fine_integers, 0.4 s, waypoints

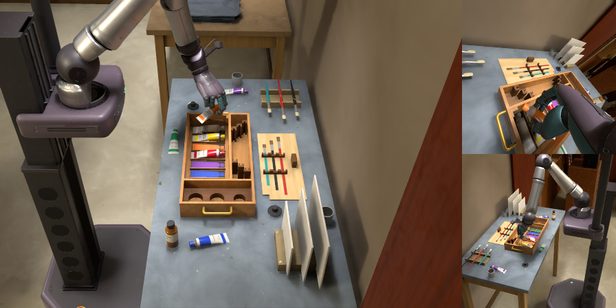R 441 164 118, 5 9 -99, 61 -79 -4, 22, tips 15 28 124, 23 64 125, 7 65 126, -11 43 56, -22 42 51. Base. Camera 446 -1165 1108, 3 74 -67, 100 -2 2
44143,16366,11822,-29109,-9793,-1202,2211,1514,2757,12445,2342,6443,12538,675,6494,12573,-1053,4258,5574,-2208,4191,5080,0,0,0

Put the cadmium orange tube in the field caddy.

42837,8743,10295,-31284,-839,-2206,745,1682,4701,11858,2311,5710,12292,587,5577,12223,-1076,4281,5553,-2162,4191,5069,-3,12,0
